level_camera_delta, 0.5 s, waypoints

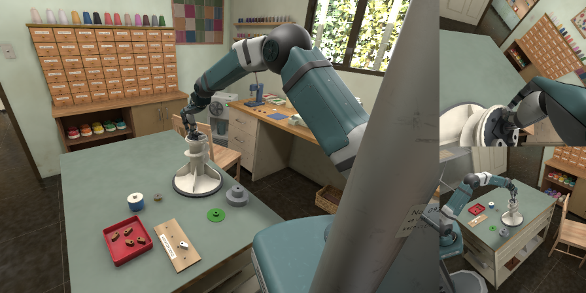R -118 379 861, 6 100 7, -66 -1 75, 1, tips 16 35 124, 16 58 125, 7 44 68. Base. Camera 635, 1 46 89, 100 -2 0

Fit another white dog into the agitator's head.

R501504500500500500499t500505498i501495498m500500501 B500500500
